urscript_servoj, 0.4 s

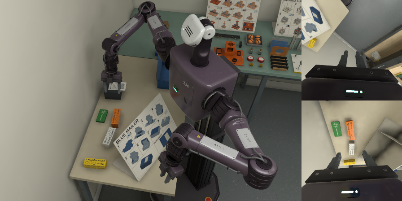R joints 69 106 -84 125 -63 5 57, 322 -399 1098, 14 19 -97, -78 62 1, 68. L joints 119 73 -112 140 -82 -3 157, 370 251 1187, 24 0 -97, 0 100 -1, 24. Torso joints 925. Base. Camera 720 734 2382, -33 -56 -76, -87 50 0
servoj([1.1968, 1.8551, -1.4635, 2.1752, -1.1030, 0.0833, 0.9912]) # right
rq_move(97) # right
servoj([2.0813, 1.2702, -1.9487, 2.4507, -1.4266, -0.0454, 2.7360]) # left
rq_move(198) # left
set_torso([0.925])
set_base([0.000, 0.000, 0.0000])

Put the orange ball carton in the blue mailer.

servoj([0.9693, 1.6208, -1.7205, 1.9269, -0.6547, -0.0556, 0.8591]) # right
servoj([2.0814, 1.2722, -1.9491, 2.4521, -1.4268, -0.0463, 2.7357]) # left
set_base([0.000, 0.000, -0.0002])
